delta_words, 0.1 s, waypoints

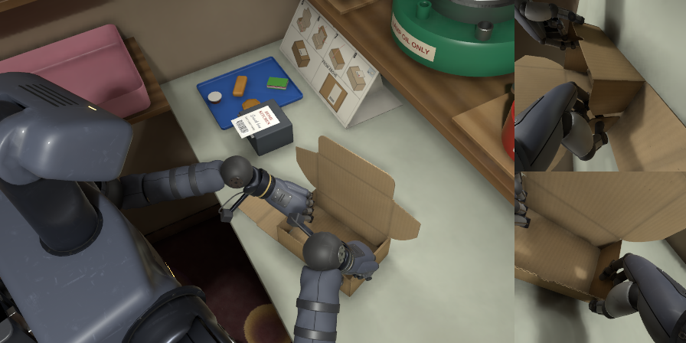R 93 1004 507, -11 99 -8, 80 13 59, 22, tips 13 27 126, 15 83 126, 6 46 64, -10 43 56, -21 42 51. L 14 1035 700, 41 81 41, -72 1 69, 0, tips 15 -37 106, 19 -49 108, 7 -45 62, -10 -43 56, -22 -41 51. Base. Camera 1064, -8 78 62, 100 10 0

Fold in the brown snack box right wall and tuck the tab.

R right 3 down 3 near 1 tipaway 0 close 1t500500500i499496501m500500500r500500500l500499501 L down 10 away 2 tipleft 1t504481489i504516487m500501502r500501501l501501501 B500500500
